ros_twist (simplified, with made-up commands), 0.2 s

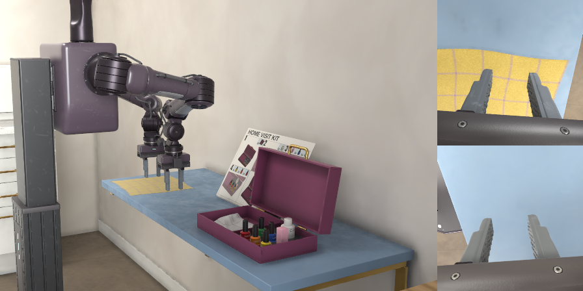R 404 84 82, 0 0 -100, 100 -7 0, 40. L 421 320 80, 0 0 -100, -100 7 0, 40. Base. Camera -488 -1787 607, 49 85 -18, 87 -50 0

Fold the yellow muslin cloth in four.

right_twist: {linear: {x: 0.000, y: 0.000, z: 0.000}, angular: {x: 0.00, y: 0.00, z: 0.00}}
right_gripper: {position: 0.040}
left_twist: {linear: {x: 0.000, y: -0.002, z: 0.001}, angular: {x: 0.00, y: 0.00, z: 0.00}}
left_gripper: {position: 0.040}
cmd_vel: {linear: {x: 0.000, y: 0.005}, angular: {z: 0.00}}
